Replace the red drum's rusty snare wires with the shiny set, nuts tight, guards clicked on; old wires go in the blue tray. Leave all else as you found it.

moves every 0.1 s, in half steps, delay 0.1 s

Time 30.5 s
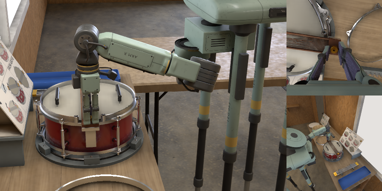C524 R458663574500600500529501404021e542632585

hold
hold
R499500498498498501492
hold
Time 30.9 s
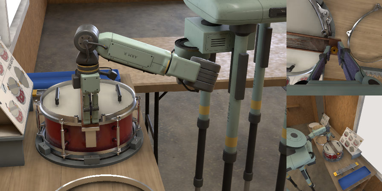C524 R458663574500600501529501404019e542632585

hold
hold
hold
R499500498500456500500
R499500498500410500500
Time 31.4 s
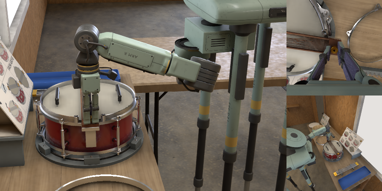C524 R458663574500600500541501409019e543632585

R499500498500392500500e510470511
R499500498500392500500
R499500498499392498500
R499500498499392498500
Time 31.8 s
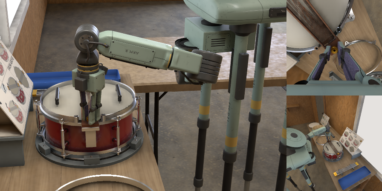C524 R458663574500600500597500477019e544626587

R499500498500392500500e501496502
R501500497500392500500
R502500499500392500500e501506497
R500500500500392500500
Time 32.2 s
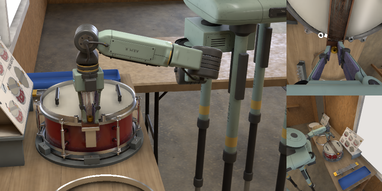C524 R458663574500600500589500546019e544625588

R500500500500392500500e503494503
R500500500500394500500e499504498
R500500500500394500500
R500500500500392500500e499504498
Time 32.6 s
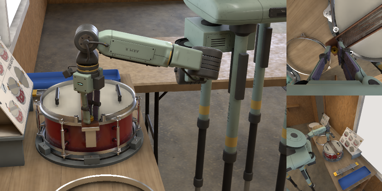C524 R458663574500600500517500599019e544624588

R500500500500394500500
R500500500500394500500e499504498
R500500500500392500500e497506497
R500500500500394500500e500500500
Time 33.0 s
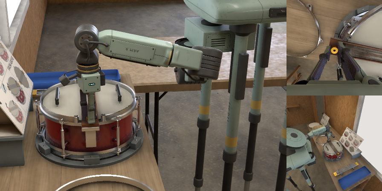C524 R458663574500600500448500586019e544625588

R500500500500394500500e499504498
R500500500500392500500
R500500500500394500500e501496502
R500500500500394500500e499504498
